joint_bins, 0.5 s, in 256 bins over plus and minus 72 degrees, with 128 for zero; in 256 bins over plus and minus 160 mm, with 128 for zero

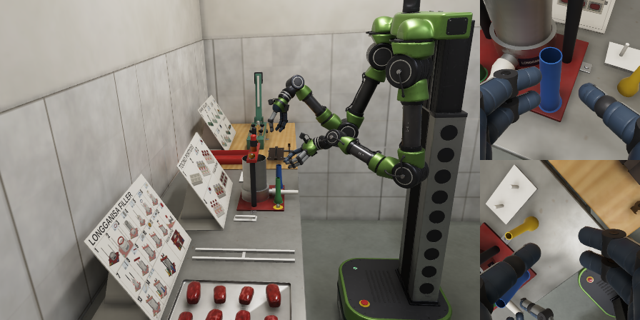R joints 5 15 124 35 -97 140, 562 -190 1023, 23 5 -97, -62 -76 -18, 32, tips 0 -25 146, 12 24 147, -12 24 146. L joints -44 -13 119 -23 -42 134, 500 7 924, 83 26 -50, 29 -96 -1, 32, tips 0 25 145, 12 -24 146, -12 -24 146. Torso joints 607. Base. Camera 499 1653 1567, 12 -93 -36, -99 -11 -5

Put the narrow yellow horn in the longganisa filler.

128 128 128 128 128 128 66 128 128 128 128 128 128 128 128 128 131 146 104 150 139 105 63 128 128 128 128 128 128 128 128 128 128 128 128 128
